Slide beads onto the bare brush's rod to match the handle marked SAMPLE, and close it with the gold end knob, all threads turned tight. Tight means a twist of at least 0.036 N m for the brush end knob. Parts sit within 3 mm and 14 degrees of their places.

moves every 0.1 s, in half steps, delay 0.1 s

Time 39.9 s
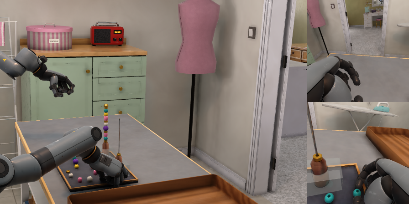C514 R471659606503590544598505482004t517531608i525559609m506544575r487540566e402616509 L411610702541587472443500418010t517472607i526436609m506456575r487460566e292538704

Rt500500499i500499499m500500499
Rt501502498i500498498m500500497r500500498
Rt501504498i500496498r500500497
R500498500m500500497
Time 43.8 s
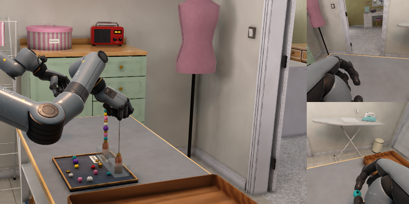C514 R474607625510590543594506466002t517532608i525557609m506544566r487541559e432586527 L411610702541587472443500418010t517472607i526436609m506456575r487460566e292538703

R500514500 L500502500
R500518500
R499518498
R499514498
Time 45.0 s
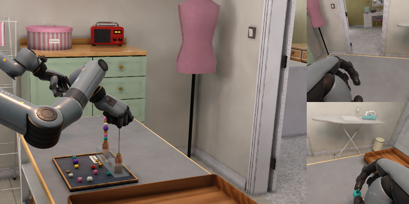C514 R474615625510590543594506466002t517532608i525557609m506544566r487541559e431588526 L411610702541587472443500418010t517472607i526436609m506456575r487460566e292538703

R500574500
R500582500e491514495
R497578500t502504499i500496498r500501499e495508497
R499564498e493512498
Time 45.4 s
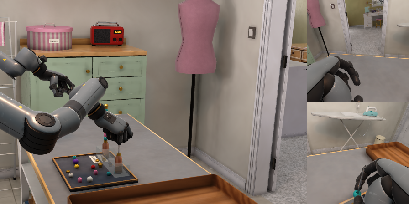C514 R474631626510590543594506466002t517532608i525557609m506544566r487541559e429592525 L411610702541587472443500418010t517472607i526436609m506456575r487460566e292538703

R500544500
R500528500t501503499i500497499
R500514500t500501500i500499500
R500506500t500499500i500501500
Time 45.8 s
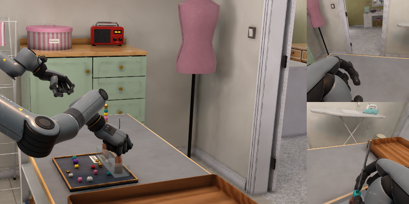C514 R474640626510590543594506466002t517532608i525557609m506544566r487542558e428594525 L411610702541587472443500418010t517472607i526436609m506456575r487460566e292538704

Ri500501500
Rt500498499i500502499
Rt500497500i500503500
Rt500494501i501508500m500500501r500499502
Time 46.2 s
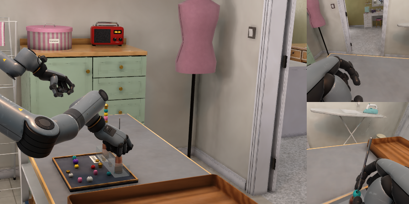C514 R474640626510590543594506466004t517530608i525558609m506544566r487542558e428594525 L411610702541587472443500418010t517472607i526436609m506456575r487460566e292538704

Rt500495500i501508500m500500505r500499505
Rt500497500m500500506r500499505
Rt500500499m500500506r500499505
Rm500500504r500499504
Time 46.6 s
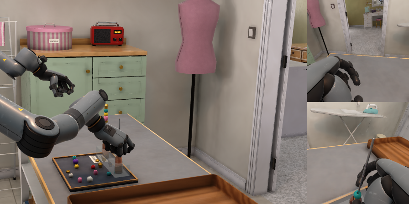C514 R474640626510590543594506466013t517525608i526566609m506544571r487541563e428594525 L411610702541587472443500418010t517472607i526436609m506456575r487460566e292538704

hold
R499502498
R495500491500502500500
R488500482
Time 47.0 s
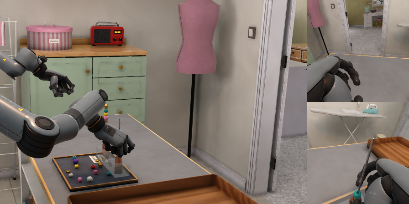C514 R474640625510590543594506465013t517526607i526567609m506544574r487540566e428594525 L411610702541587472443500418010t517472607i526436609m506456575r487460566e292538704

R478498469500506500500
R464498457497510500500
R445502449497514500500t500502499i500498499m500500499r500500499e493492465
R429506446497518500500t500501500i500499500m500500501r500500501e497482464
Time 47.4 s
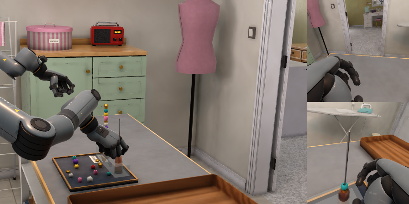C514 R468639618513590542591506460013t517526607i526567609m506544574r487540566e426594520 L412610702541587472443500418010t517472607i526436609m506456575r487460566e292538704

R421512445496522501500t500502500i500498500m500500499r500501500e506470475
R419516449494524502500t500503500i500497500m500500497r500500498e514462489
R419524452494524502500t500500501i500500501m500500501r500500501e517464499
R422530457496520501500i500501500r500500501e516470510
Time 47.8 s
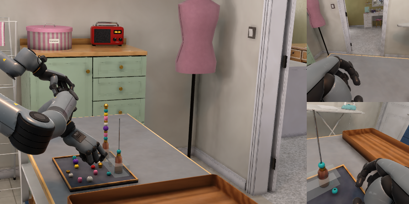C514 R451642606519591537584505445009t517529607i526564609m506544573r487540565e427588514 L411610702541587472443500418010t517472607i526436609m506456575r487460566e292538703

R442540469496516501500m500500502e516478518
R462544481497512502500t500499500e514488527
R484538492498508501500e511492524
R497528500498504501500e508496519
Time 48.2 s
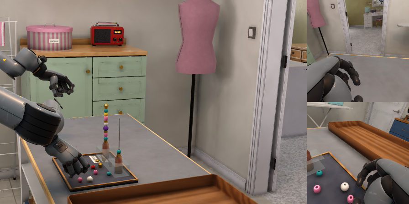C514 R440650599523591533577504436011t517527608i526566609m506544575r487540567e430583517 L411610702541587472443500418010t517472607i526436609m506456575r487460566e292538704

R502514503
hold
R500500500
hold
R502502499
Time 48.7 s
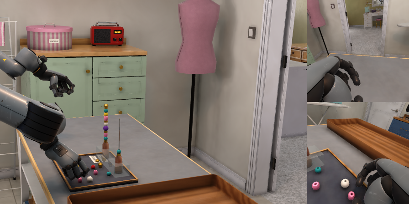C514 R440653600523592533576504436011t517527608i526566609m506544575r487540567e431583519 L411610702541587472443500418010t517472607i526436609m506456575r487460566e292538703

R506510501
R510518503e503496510
R509524505e507494515
R509524505e505498516
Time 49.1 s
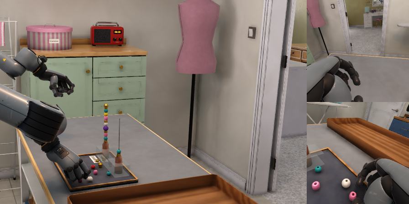C514 R442655600523592533576504435011t517527608i526566609m506544575r487540567e431583520 L411610702541587472443500418010t517472607i526436609m506456575r487460566e292538704

R505522503e503500510
R501514502e499504506
R500508500
hold
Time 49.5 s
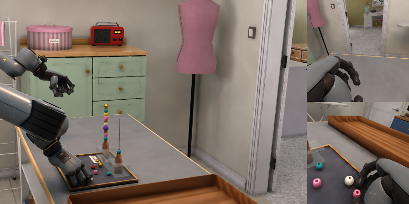C514 R443659601523592533576504435011t517527608i526566609m506544575r487540567e432583522 L411610702541587472443500418010t517472607i526436609m506456575r487460566e292538703

hold
Rt500503500i500498500
Rt500505500i500495500
hold
Ri500495500
Ri500495500
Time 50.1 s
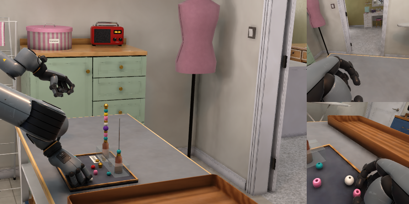C514 R443659601523592533576504436005t517531608i525562609m506544575r487540567e432583522 L411610702541587472443500418010t517472607i526436609m506456575r487460566e292538704

Rt500501500i500495500
Rt500499500i500501500
Rt500500499i500499499m500500499r500500499
Rm500500497r500500497
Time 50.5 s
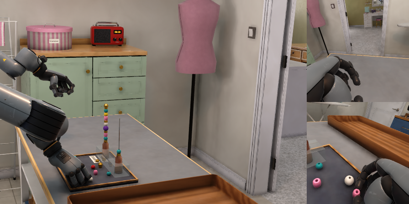C514 R443659601523592533576504436003t517532608i525558609m506544575r487540567e432583522 L411610702541587472443500418010t517472607i526436609m506456575r487460566e292538704

Rt501502499i500497499
R500498500m500500497r500500497
R499490498t500502499m500500497r500500497
R502480499i500498500
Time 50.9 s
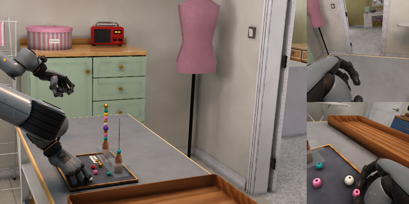C514 R443659601523592533576504436002t518532607i525557608m506544572r487540564e432583522 L411610702541587472443500418010t517472607i526436609m506456575r487460566e292538703

R507462502499502498500r500501498
R513444507m500500499
R526426517500504500500t501502500i500498499
R536418523t501503500i500497499
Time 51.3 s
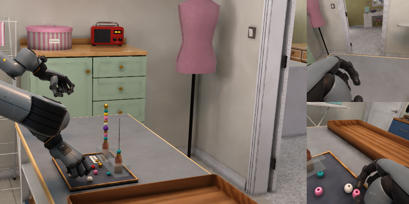C514 R444650601524592532576503435002t517532607i525557609m506544569r487541561e433579522 L411610702541587472443500418010t517472607i526436609m506456575r487460566e292538704

R544416529500504500500
R547416534500506500500
R549418535
R550418537500504500500m500500499
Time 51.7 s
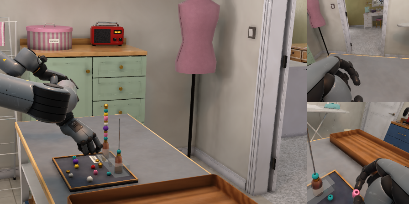C514 R453632608525592531573504432001t517532608i525557609m506544569r487541561e436570525 L411610702541587472443500418010t517472607i526436609m506456575r487460566e292538704

R551422539500504500500r500500499
R552426540500504500500i500497498
R547440537500504500500t501504498i500496498
R538454531m500500499
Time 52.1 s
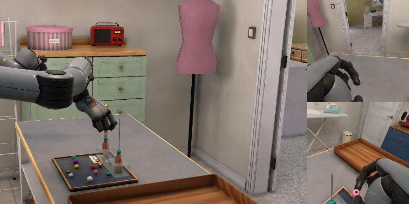C514 R465614616525592530571504430001t517532608i525557609m506544568r487541560e438563532 L411610702541587472443500418010t517472607i526436609m506456575r487460566e292538704

R526470523r500500499
R517482515m500500499
R508494507m500500499
Rt501503499i500497498
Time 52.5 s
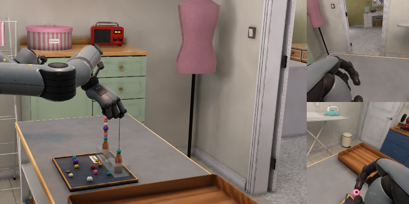C514 R471606622525592530571504429001t517532608i525557609m506544567r487541560e438560537 L411610702541587472443500418010t517472607i526436609m506456575r487460566e292538703

Rm500500501r500500501
R500502500
R501502502502502499500i500497499
R508502507507500499500
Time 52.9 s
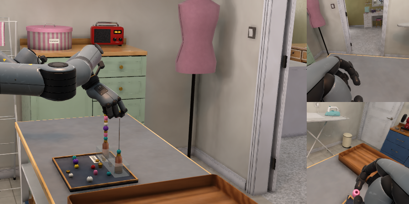C514 R471606622526592530571504429001t517532608i525557609m506544567r487541560e439560537 L411610702541587472443500418010t517472607i526436609m506456575r487460566e292538704

R514502512510500500500
R513502510508500501500
R508504507506500501500
hold
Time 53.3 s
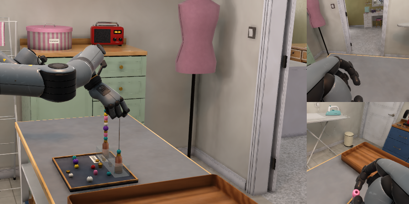C514 R473606624526590535570508429001t517532608i525557609m506544568r487541560e438561537 L411610702541587472443500418010t517472607i526436609m506456575r487460566e292538703

R500506500
R497508500
R499510498
R500510500
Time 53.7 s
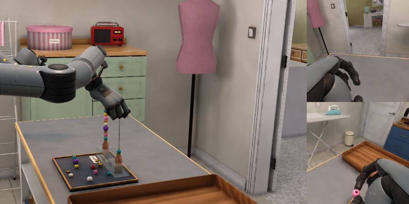C514 R474607625526590536570508429001t517532608i525557609m506544568r487541560e438561537 L411610702541587472443500418010t517472607i526436609m506456575r487460566e292538703

R500508500
hold
hold
hold
